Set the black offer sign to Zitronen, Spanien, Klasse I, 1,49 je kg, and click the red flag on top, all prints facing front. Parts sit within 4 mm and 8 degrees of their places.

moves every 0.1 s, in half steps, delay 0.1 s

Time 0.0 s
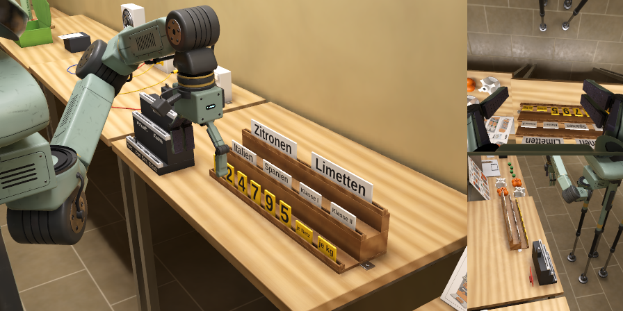C525 R479613485500600500444500583120e426585550

hold
B504502505
B513506517
B524513533
B535519548
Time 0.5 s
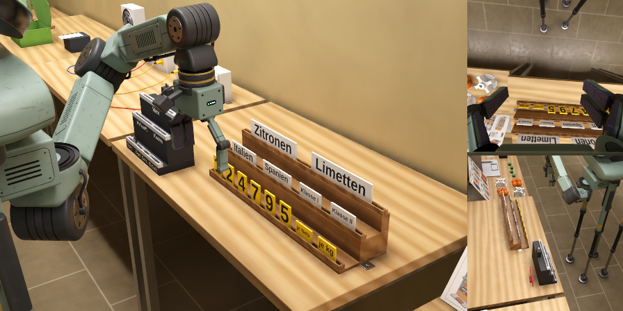C525 R480613492500600500441500581120e425585553

B543523559
B546525563
B546525564
B541522557
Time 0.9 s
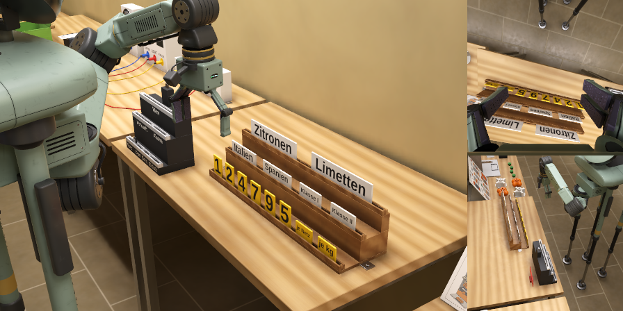C525 R478613533500600500427500569120e413585580

B535519549
B525514535
B513507519
hold
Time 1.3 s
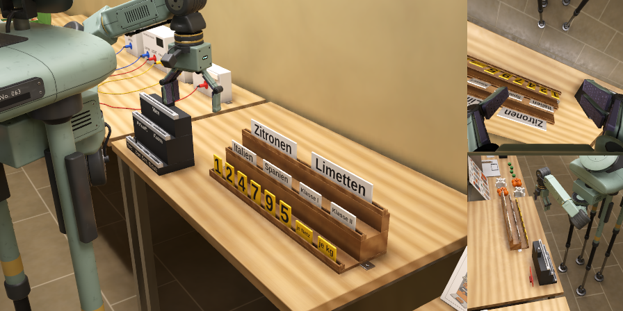C525 R471613562500600499419500558120e399585602

hold
hold
hold
hold
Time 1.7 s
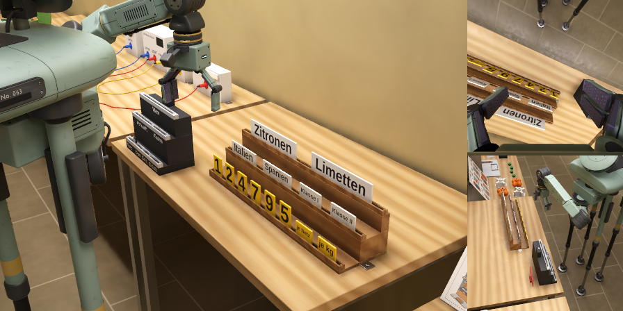C525 R471613561500600500419500558120e399585603

hold
R509502505500498500460
R519506512500494500460
R530510517500486500460
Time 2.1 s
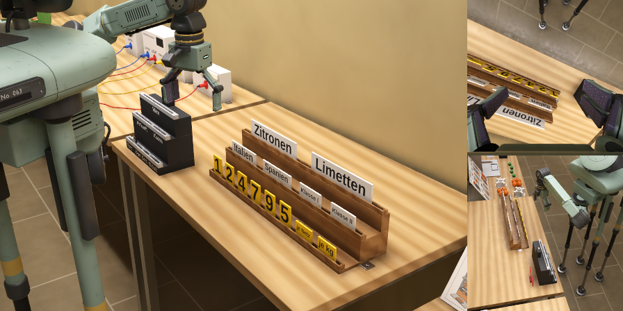C525 R472613562500600500418500557119e399585603

R541512523500478500460
R552514528500470500460
R559518534501460498460e534496500
R564520538501450498460e543504504
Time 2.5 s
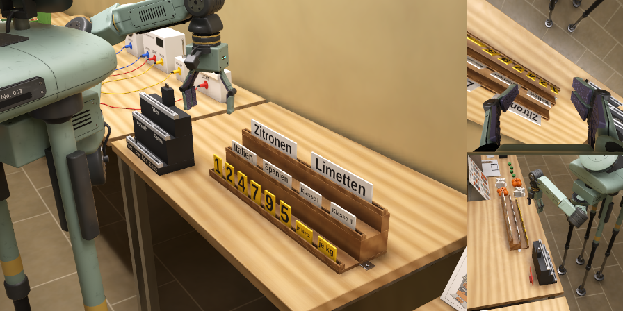C525 R482616568499600500409499541089e403583603

R568520537501444498460e552512509
R568522537501444498460e552514507
R566524537501442498460e546504499
R564522536502442499467e548508500
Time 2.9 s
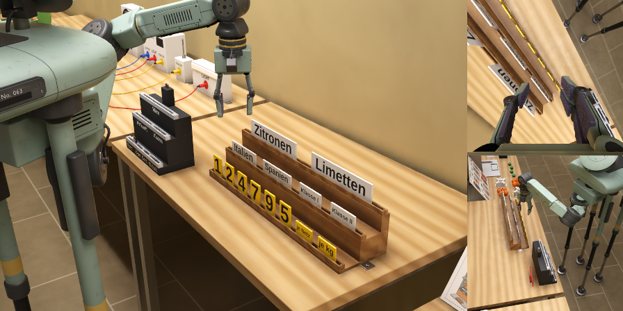C525 R498621577500600499400499495048e416585604

R568522537502442499500e555518504
R566526537501450498500
R557526532501460498500
R546522526501472498500
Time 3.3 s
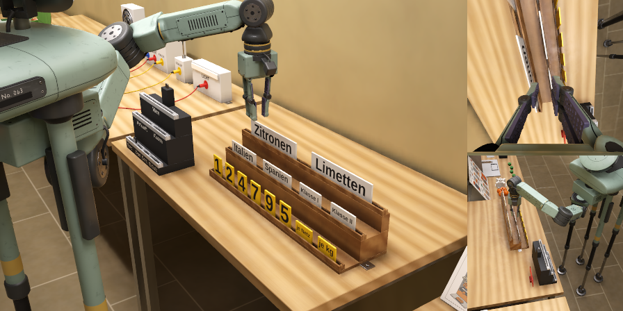C525 R511626584499600500408499461024e425587604

R535520521501482498500
R523518513501488498500
R513514506
R506506502500498500500
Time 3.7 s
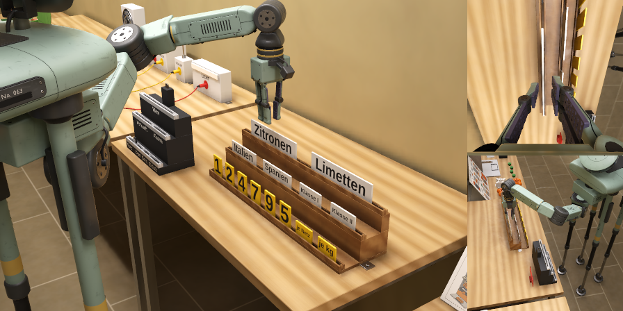C525 R518630588500600500414500449024e431589604

R502502501500498500500
hold
hold
R500512500
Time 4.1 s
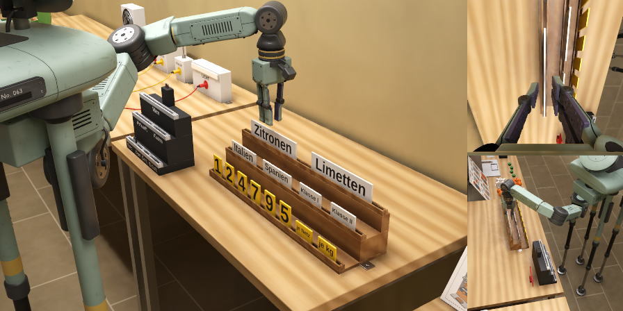C525 R518631588500600500414500449024e432589604

R502526499
R502538499
R502544499
R500544500
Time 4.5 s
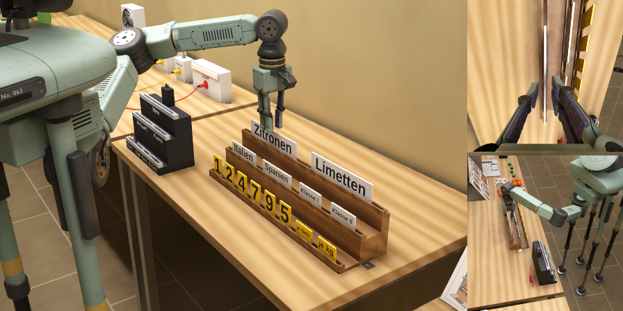C525 R519637588500600500414500449024e432591605

R500538500
R500526500
R500518500500500500476
R500510500
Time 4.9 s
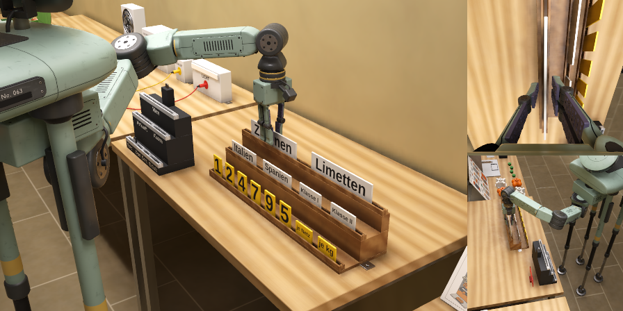C525 R519645588500600500414500449024e431595606

R500504500
hold
hold
R500500500
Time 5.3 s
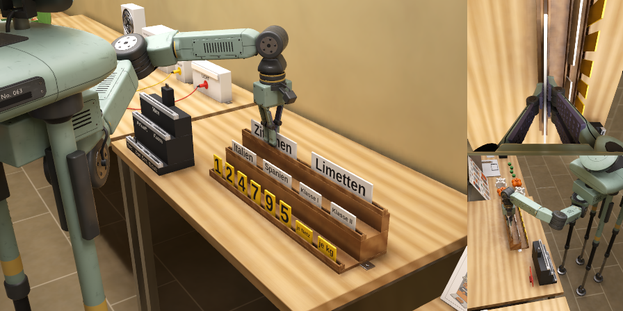C525 R519646588500600500414500449004e431595607

hold
hold
hold
R500494500
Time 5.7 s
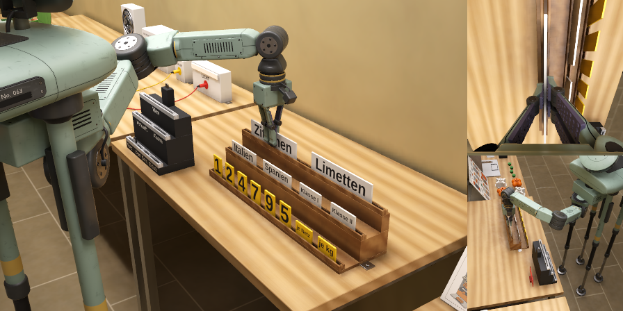C525 R519646588500600500414500449003e431595607

R500484500
R500472500
R498466501
R486460504
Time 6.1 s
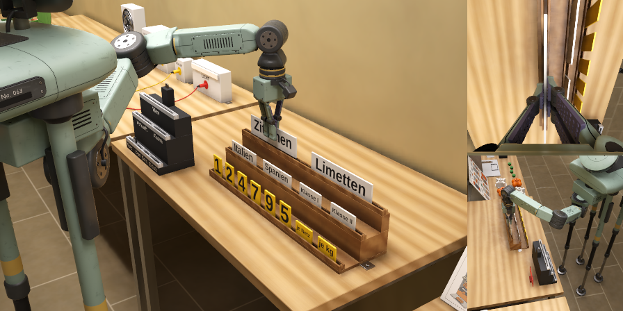C525 R519641588500600500414500448003e431594606

R471454512
R455450524
R442448535500500500500
R432452540
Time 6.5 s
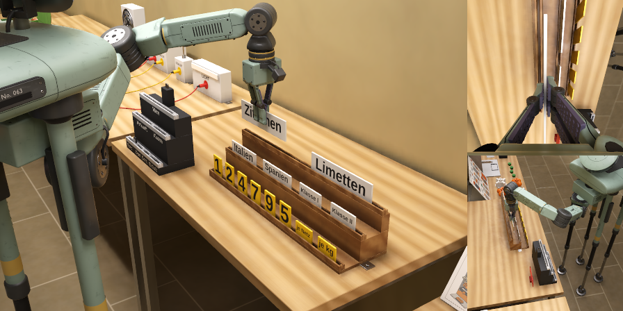C525 R511631592500600500414500449003e425590605

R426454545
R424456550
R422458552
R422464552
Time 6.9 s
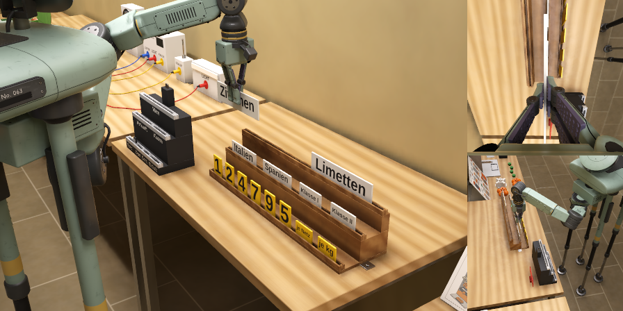C525 R495621602501600500414501449003e410588606

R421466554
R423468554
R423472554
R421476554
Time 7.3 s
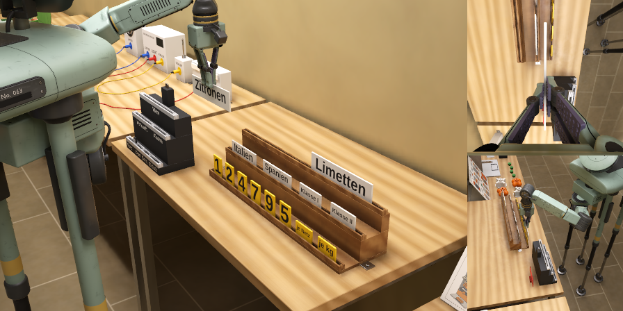C525 R477613614501600500414500449000e396588604

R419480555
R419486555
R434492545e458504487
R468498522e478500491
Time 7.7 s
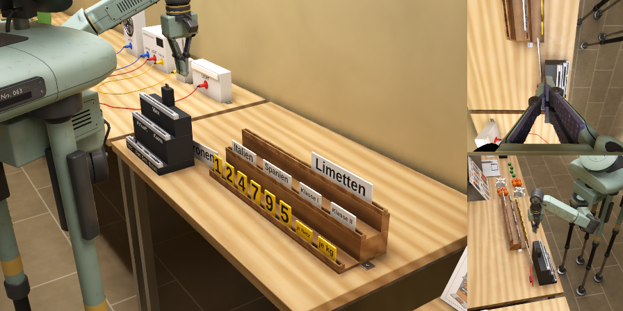C525 R459609626501600500414500449000e384590602

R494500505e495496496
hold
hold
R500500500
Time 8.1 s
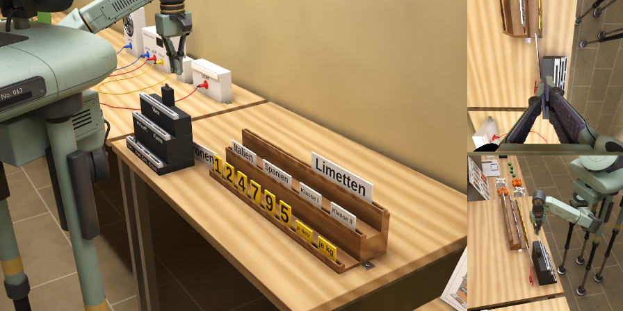C525 R457609627500600500414500449000e381589601

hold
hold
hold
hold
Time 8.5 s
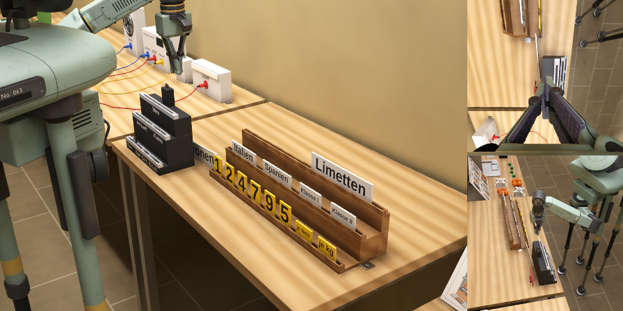C525 R457609627500600500414500449000e381589601

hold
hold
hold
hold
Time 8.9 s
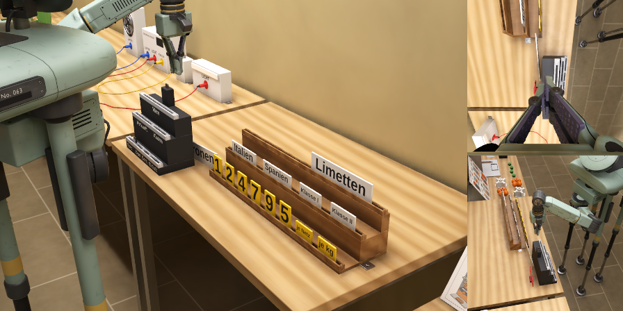C525 R457609627500600500414500449000e381589601

R506504493500500500522
R515510486
R526520476502500501500
R534528471503498503500
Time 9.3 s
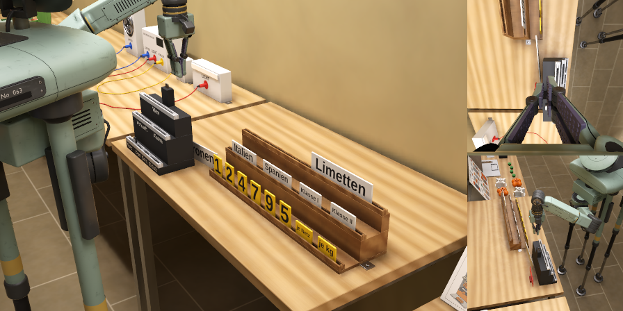C525 R459611625500600500414500449009e382590602

R542540465507498504500
R548552458509498505500
R548566458509496505500
R544578463511496505500
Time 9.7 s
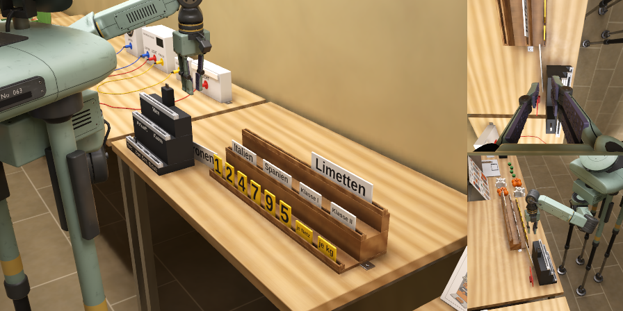C525 R469621617496600506415500447022e386590603

R536588471510496507500
R527594479510496507500
R516586490509496505500
R507578498508498502500
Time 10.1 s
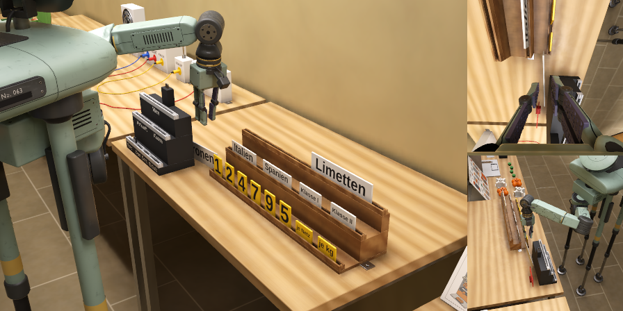C525 R476641611490598514417499444022e393592606

R501564504506498502500
R498550506
R499534504502500501500
R498520501
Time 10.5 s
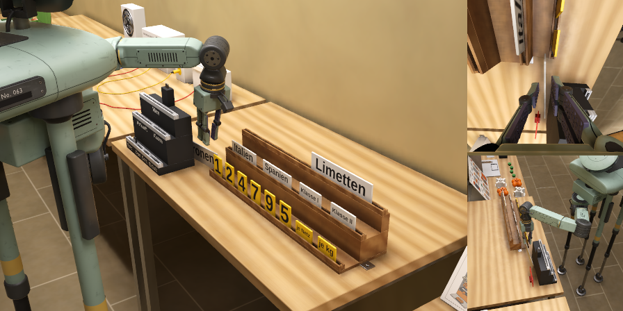C525 R477654612488598517418500443022e394597608

R499510502
R499502502
hold
hold
R497522503
